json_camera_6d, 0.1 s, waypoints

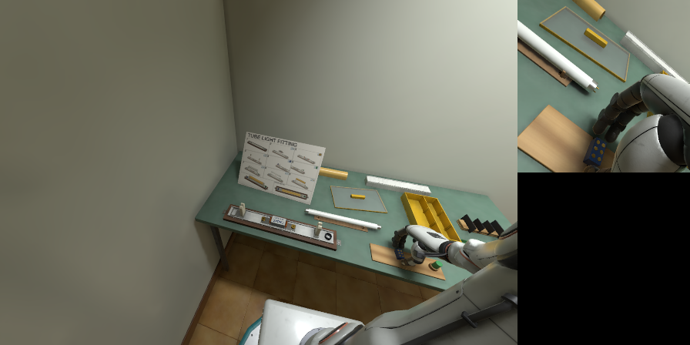R 571 319 716, 0 74 67, 23 -65 72, 46, tips 22 33 176, 34 100 178, 9 100 178, -14 57 94, -31 55 85. Base. Camera 752, 0 -75 -67
{"arm": {"position": [0.571, 0.319, 0.716], "rotation": [-0.973, -0.152, 0.173, 0.230, -0.652, 0.722], "gripper": 0.046, "thumb": [0.022, 0.033, 0.176], "index": [0.034, 0.100, 0.178], "middle": [0.009, 0.100, 0.178], "ring": [-0.014, 0.057, 0.094], "little": [-0.031, 0.055, 0.085]}, "base": [0.000, 0.000, 0.000]}

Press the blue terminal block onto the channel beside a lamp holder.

{"arm": {"position": [0.571, 0.319, 0.716], "rotation": [-0.973, -0.154, 0.171, 0.230, -0.653, 0.721], "gripper": 0.040, "thumb": [0.022, 0.037, 0.177], "index": [0.034, 0.095, 0.178], "middle": [0.009, 0.094, 0.178], "ring": [-0.014, 0.057, 0.094], "little": [-0.030, 0.055, 0.085]}, "base": [0.000, 0.000, 0.000]}
